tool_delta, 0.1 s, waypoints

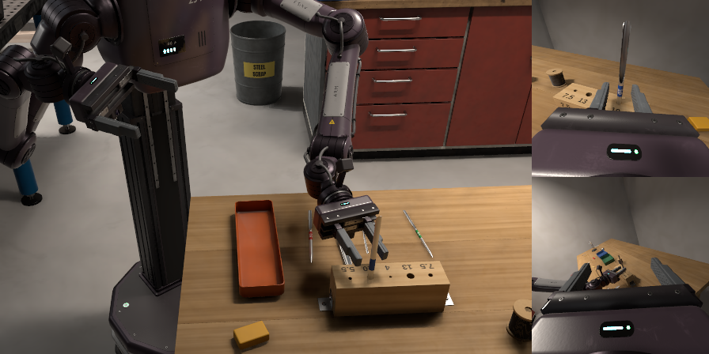R -188 403 817, 92 7 -40, -40 26 -88, 110. L 177 649 732, 33 14 -93, -94 0 -33, 40. Camera 761, 0 55 83, 100 0 0

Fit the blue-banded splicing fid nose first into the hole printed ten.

R500500500500500500500 L500501471500500499500
